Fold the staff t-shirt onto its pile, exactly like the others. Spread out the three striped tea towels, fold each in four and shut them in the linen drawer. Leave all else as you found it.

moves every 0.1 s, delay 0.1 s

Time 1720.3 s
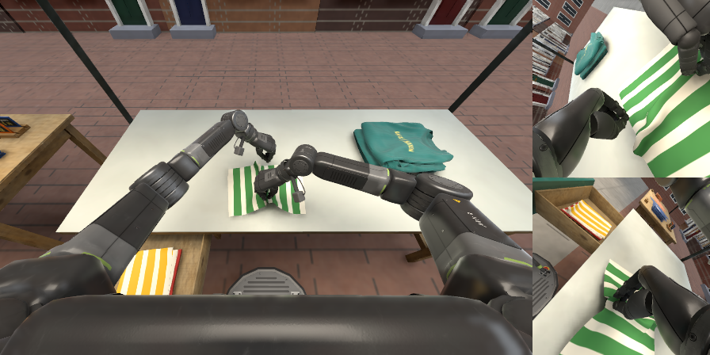C554 R498642331500600505400500500000t515536625i522551626m504551627r487547622l472549609e592589298 L498642377500599512400500499000t515452621i522446626m504453624r488449622l473447609e435590307 E500554

Li500502500
hold
Lm499496502
L500499498500500501500t499505501i500499500m499494503r500498500l499498500
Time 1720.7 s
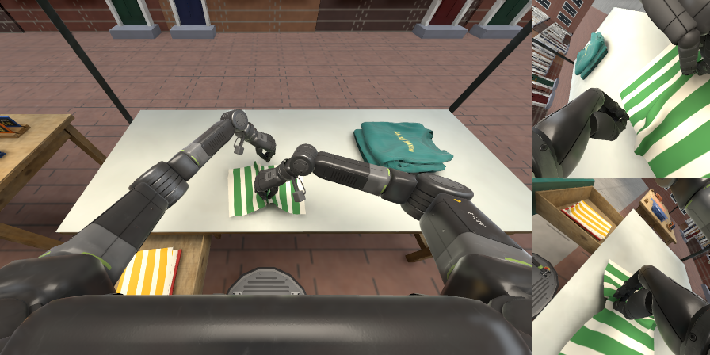C554 R498642331500600505400500500000t515536625i522551626m504551627r487547622l472549609e592588298 L498642377500599512400500499000t515453621i523445627m504453624r488449622l473447609e435590307 E500554

R499499499501500500500 L500499498499500502500t499518503i501488502m498484504r500492501l497488502
L500499498499500503500t499531502i501476501m498475503r499474501l499475501
R500499499502500500500 L500499498499500505500t500533501i500476500m499474500r500471500l500477500
L500500497498500506500t500522500i499482498m501483499r500480499l501484499
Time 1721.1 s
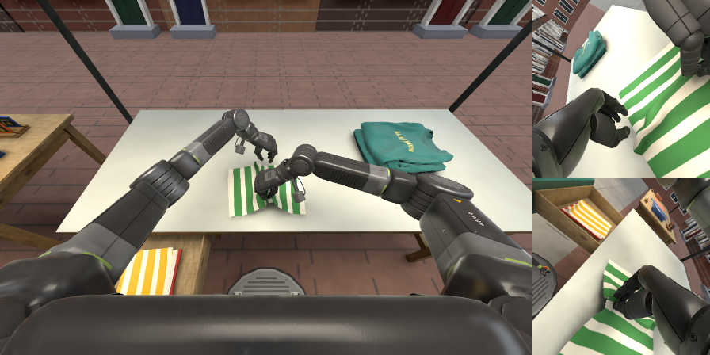C554 R498642331500600507400500500000t515536625i522551626m504551627r488547622l472549609e592588298 L498642376495599511400495499039t514480624i523425628m501429627r487427623l471425611e436589308 E500554

R500499498502500500500 L501499497498500506500t500510500i498491498m502488498r501491499l501490498
R500499498502500500500 L501499497498500505500
R500499498502500500500 L500499497499499506500t501500500i499499499m501497499l501497499
R499499499502500500500 L500500497499499506500t501499500
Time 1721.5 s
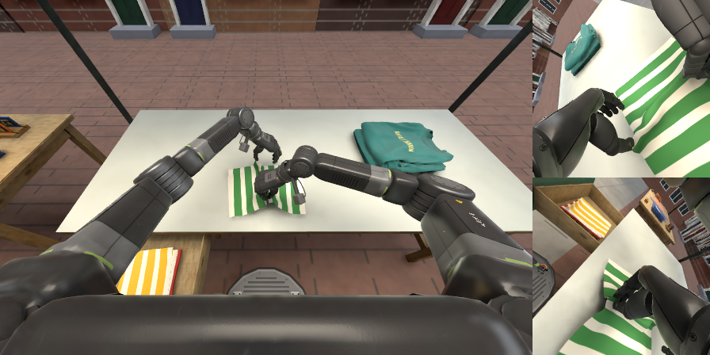C554 R498642331500600509400500500000t515536625i522551626m504551627r488547622l472549609e593588298 L498642375488599508401488499059t514491624i521416626m503417626r488418622l472415609e438587309 E500554

R499499499502500500500 L501499497498500506500
R499499499502500500500 L500499498498500506500i500501500
R500499499502500500500 L500499498498500506500t500499501
R500499499502500500500 L501499497498500505500
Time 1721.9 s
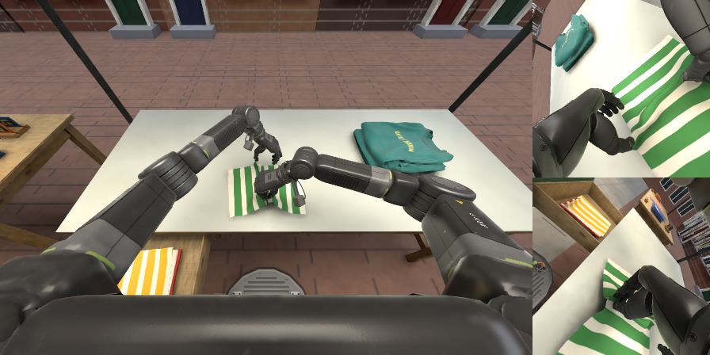C554 R498642331500599511400500500000t515536625i522551626m504551627r488547622l472549609e593589298 L497642375479598505402479499058t515490624i521417626m504417625r488418622l472415609e442585310 E500554

R500499498502500500500 L500499497498499505500
R499499498502500500500 L500499497499499506500
R499499499502500500500 L500500497499500506500
R499499499502500500500 L500499497498500506500e511490504
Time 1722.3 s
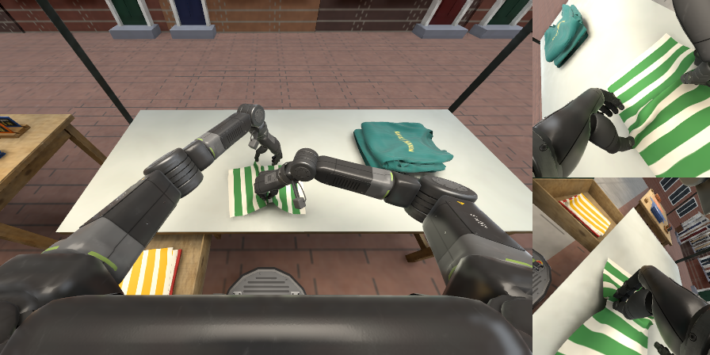C554 R498642331500599515400500500000t515536625i522551626m504551627r488547622l472549609e594589297 L498643374471596503404471499057t515489625i521417626m504417625r488418622l472415609e446582311 E500554

R499499499502500500500 L500499497498500506500
L501499497499500505500
R500499499502500499500 L500500498499500504500
Le507492502
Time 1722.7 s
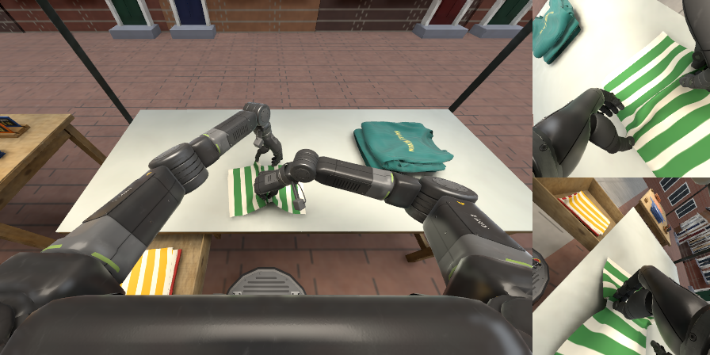C554 R498642331500599516400500500000t515536625i522551626m504551627r488547622l472549609e594589297 L498643373464593501407464500057t515489625i521417626m504417625r488418622l473415609e449580312 E500554

hold
L499498498500499500500
L499499498
hold
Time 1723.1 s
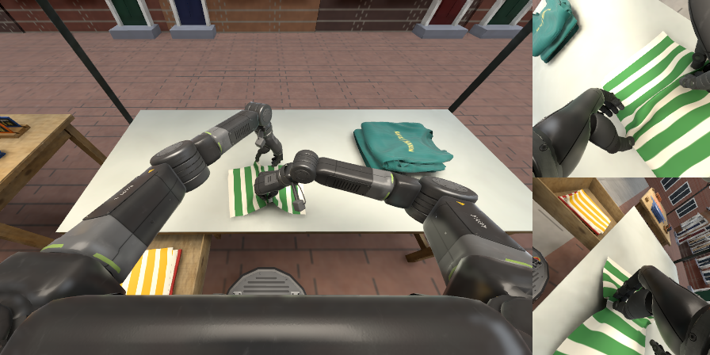C554 R498642331500598517400500500000t515536625i522551626m504551627r488547622l472549609e594589297 L498643373463593500407463499056t515489625i521417626m504417625r488418622l473415609e451578313 E500554

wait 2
R499498499
R498498499
hold
R499499499
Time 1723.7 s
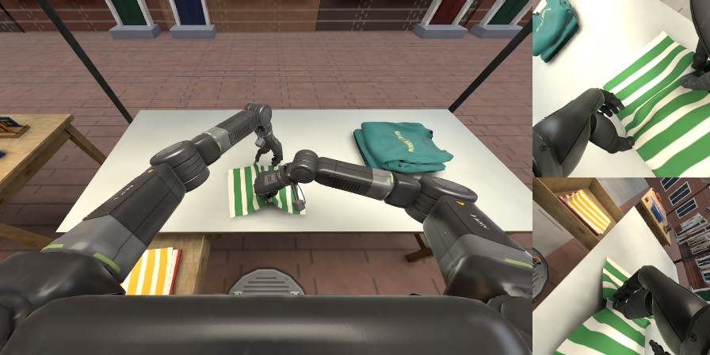C554 R498642331500598517400500500000t515536625i522551626m504551627r488547622l472549609e594589297 L498643373463593500407463499056t515489625i521417626m504417625r488418622l473415609e451578313 E500554

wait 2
L499502499
L498505498
L498508498
L497510498e501501500
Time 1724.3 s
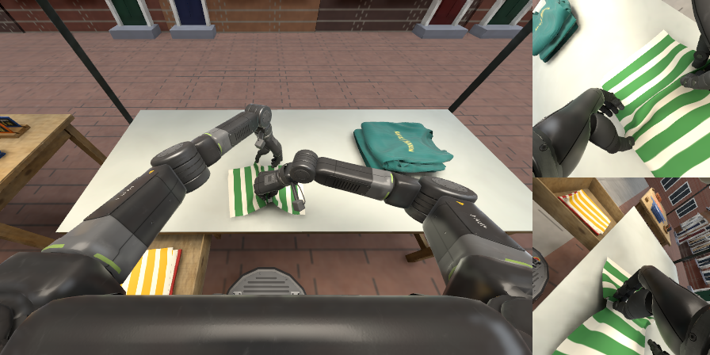C554 R498642331500598517400500500000t515536625i522551626m504551627r488547622l472549609e594589297 L497644373463593500407463499056t515489625i521417626m504417625r488418622l473415609e451579313 E500554

L497512498e503500501
L497511498e502501500
L497511497e503501500
L497511498e505502500
